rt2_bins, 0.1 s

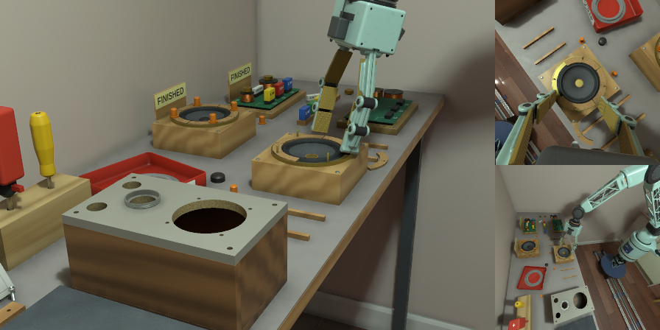R 956 -38 940, 17 19 -97, 71 -70 -1, 113. Camera 614 1003 1316, 42 -83 -38, -90 -45 -2

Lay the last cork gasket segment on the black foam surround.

0 128 128 130 128 128 128 91
